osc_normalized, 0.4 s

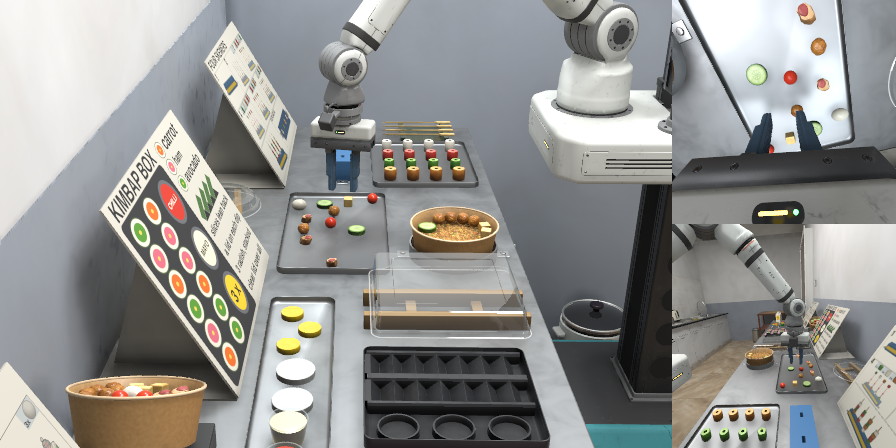R 574 275 77, 0 1 -100, 98 -22 0, 30. Base. Camera 558 1808 664, 2 -92 -40, -100 -2 0

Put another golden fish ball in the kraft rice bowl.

[0.108, -0.065, -0.144, 0.002, -0.004, 0.011, 0.46, 0.000, 0.000, 0.000]
